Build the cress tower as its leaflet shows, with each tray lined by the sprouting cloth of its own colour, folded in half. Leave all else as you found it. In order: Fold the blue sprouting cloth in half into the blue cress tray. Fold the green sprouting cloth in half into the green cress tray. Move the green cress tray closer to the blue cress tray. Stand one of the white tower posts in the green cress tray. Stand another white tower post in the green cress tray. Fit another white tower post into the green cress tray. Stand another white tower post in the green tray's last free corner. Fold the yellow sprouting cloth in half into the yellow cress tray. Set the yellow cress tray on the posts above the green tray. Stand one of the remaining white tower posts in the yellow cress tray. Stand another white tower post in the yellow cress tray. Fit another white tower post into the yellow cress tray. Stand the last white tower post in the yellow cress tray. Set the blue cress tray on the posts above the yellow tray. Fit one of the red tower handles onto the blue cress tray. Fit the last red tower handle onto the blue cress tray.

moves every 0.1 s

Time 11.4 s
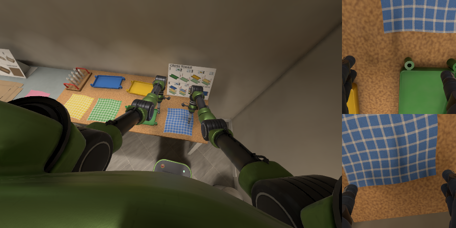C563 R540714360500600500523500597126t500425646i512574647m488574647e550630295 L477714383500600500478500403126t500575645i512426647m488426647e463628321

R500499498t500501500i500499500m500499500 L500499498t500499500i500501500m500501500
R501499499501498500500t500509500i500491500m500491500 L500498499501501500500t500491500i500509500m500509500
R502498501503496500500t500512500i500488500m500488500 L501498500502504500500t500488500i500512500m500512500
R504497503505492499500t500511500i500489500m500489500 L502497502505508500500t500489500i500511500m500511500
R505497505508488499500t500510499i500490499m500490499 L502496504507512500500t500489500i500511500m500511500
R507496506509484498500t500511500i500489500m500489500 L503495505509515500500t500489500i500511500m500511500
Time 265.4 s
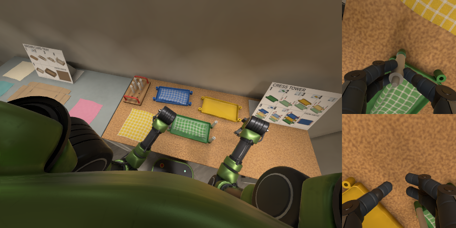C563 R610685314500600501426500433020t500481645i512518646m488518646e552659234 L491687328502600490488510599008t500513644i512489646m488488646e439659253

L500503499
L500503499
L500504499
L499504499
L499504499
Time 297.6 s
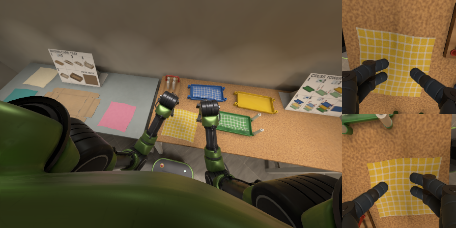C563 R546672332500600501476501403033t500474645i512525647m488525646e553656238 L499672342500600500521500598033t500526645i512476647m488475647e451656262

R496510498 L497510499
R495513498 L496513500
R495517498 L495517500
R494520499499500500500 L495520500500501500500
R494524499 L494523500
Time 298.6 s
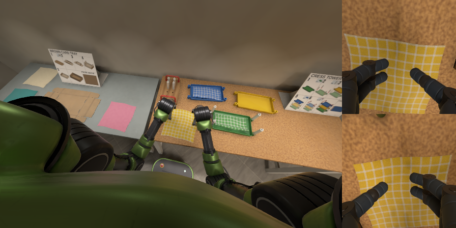C563 R541689331500600499475499403033t500474645i512525647m488525646e553656233 L495689343500600499522501598033t500526645i512476647m488475647e447656256

R498525499 L498525499
R499524499 L499524499
R500524499 L499523499
R500523499 L500522499
R500521499 L500522499
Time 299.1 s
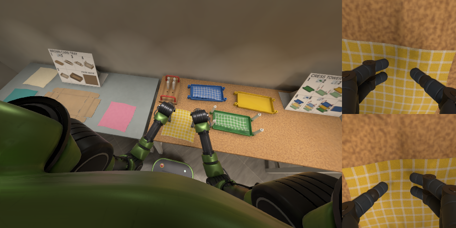C563 R541699331500600498475498403033t500474645i512525647m488525646e554656232 L494699343500600498523502597033t500526645i512476647m488475647e446656254

R500520499 L500520499
R500518499 L500519499
R500516499 L500516499
R500514499 L500513499
R499511499 L500510499
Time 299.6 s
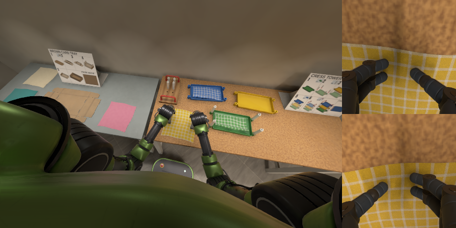C563 R541706331500600498475498403033t500474645i512525647m488525646e554656231 L495706343500600499523502597033t500526645i512476647m488475647e446656253

R499508499 L500508499
R499506499 L500506499
hold
hold
hold
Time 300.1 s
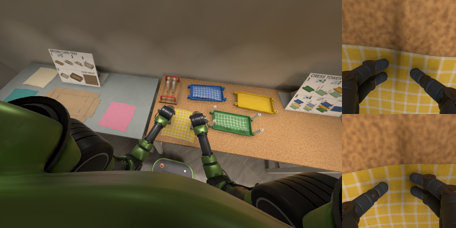C563 R541708332500600499475499403033t500474645i512525647m488525646e554656231 L495708343500600499523501597033t500526645i512476647m488475647e446656253

Rt500504500i500495500m500496500 Lt500496500i500505500m500506500
hold
Rm500496500 Lt500496500i500505500
Rt500504500i500495500m500495500 Lt500496500i500505500m500501499
Rt500504500i500495500 Lt500496500i500505500
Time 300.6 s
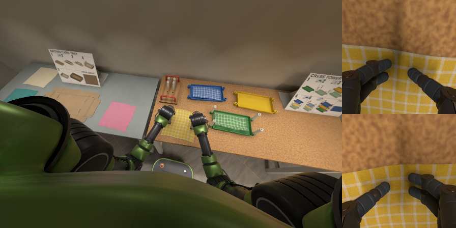C563 R541708332500600499475499403027t500478645i512522647m488522646e554657231 L495708344500600499523501597026t500522645i512480647m488477647e446657254

Rt500504500m500495500 Lt500496500i500505500
Rt500504500i500499500m500495500 Lt500496500i500503500
Rt500504500m500495500 Lt500496500i500501499
Rt500504500m500495500 Lt500496500
Rt500504500m500495500 Lt500495500
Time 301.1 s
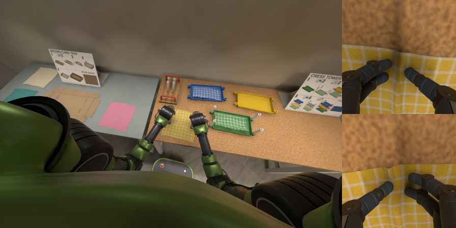C563 R541708332500600498475498403018t500483645i512523647m488515647e554657231 L495708344500600499523501597020t500517645i512481647m488477646e446656254

Rt500505500m500495500
Rt500505500m500499500 Lt500495500
Rt500505500 Lt500495500
Rt500505500 Lt500499499
Rt500506500 L499502498t500487494i500509497m500510497
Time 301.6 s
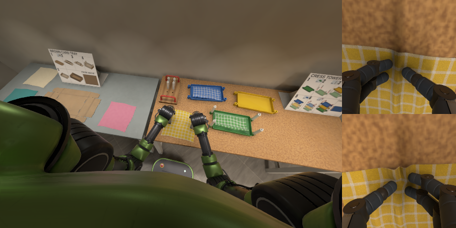C563 R541708332500600499475499403013t500489646i512522647m488516647e554656231 L495708344500600499523501597016t500513646i512482646m488477646e446656254

Rt500506499 Lt500476487i500519493m500519494
Rt500507499 Lt500470481i500524489m500525490
R500502497t500507499 Lt500479486i500520491
Lm500517493
Rt500505498i500495499m500495499 Lt500482488
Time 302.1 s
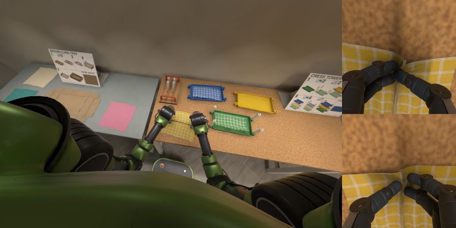C563 R541708332500600499475499403004t500496646i512521647m488514647e554656231 L495709343500600499523501597000t500500639i512490644m488488643e445656253

Rt500516490i500485495m500485494
Rt500526482i500476490m500476489
Rt500526481i500476490m500475488 Lt500481488i500519491
Rt500524483i500481491
Rt500522484
Ri500481491m500475487
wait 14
R501500499 L499498500
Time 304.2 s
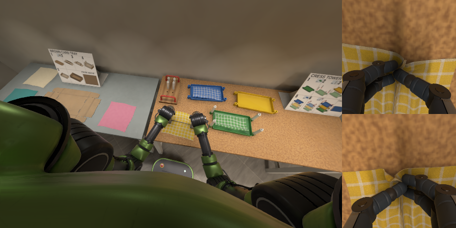C563 R541709331500600499475498403000t500503641i512513644m488511646e554656231 L495709343500600499523501597000t500500640i512490644m488488643e446656253

R501498499 L499497500
R501496499 L499494500
R501493499 L500492499
R500490499501500500500 L500490499
R500489498 L500489499501500500500
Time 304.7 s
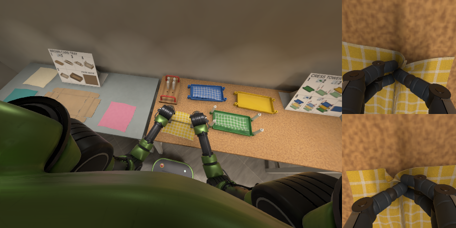C563 R541706331500600499475499403000t500504641i512511644m488511646e554656230 L495706343500600499523501597000t500500640i512490644m488488643e446656253

R500488498 L500488499
R500488499 L499488499
R500489499 L499489499
R500490500 L499490499
R500492499501500499500 L500492499501500500500
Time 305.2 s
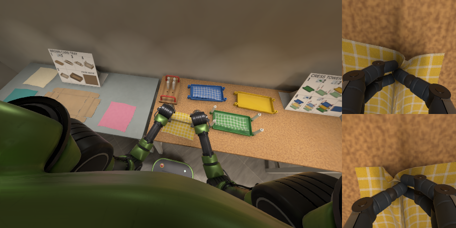C563 R541702331499600499475499403000t500504641i512511644m488511646e554656230 L494702343500600499523501597000t500500640i512490644m488488643e446656253

R500493499 L500493499
hold
hold
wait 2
R501497499 L499497500
R501495499 L499495499
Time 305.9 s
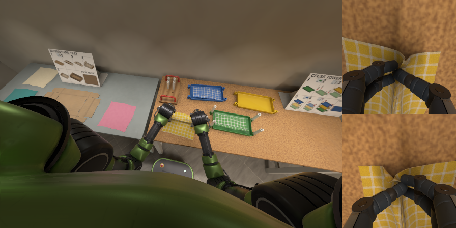C563 R541701331500600500475500403000t500504641i512511644m488511646e554656230 L495701343500600500523500597000t500500640i512490644m488488643e445656253

R501491499 L500491499
R500488499 L500489499
R500485499 L500485500
R500483499 L500483500
R501480500 L500480500500499500500
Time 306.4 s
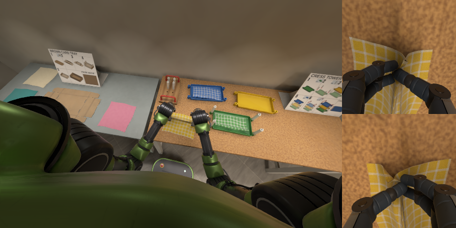C563 R541696331500600500475500403000t500504641i512511644m488511646e554656231 L495696343500600500523500597000t500500640i512490644m488488643e446656254

R501477500 L500478500
R501475501 L500475500
R501474501 L501474500
R502473501 L501473501
R502473501 L501473501
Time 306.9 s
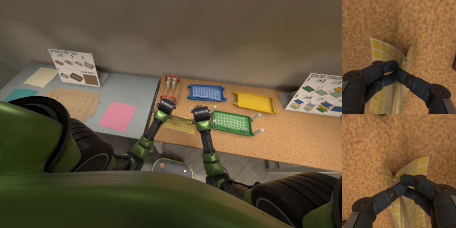C563 R541687332500600500475500403000t500504641i512511644m488511646e553656234 L495687344500600500522500598000t500500640i512490644m488488643e447656256

R502474501 L501474502500499500500
R502475501 L501475502
R502475502 L501476502
R502476502 L501476502
R502477503 L502476502
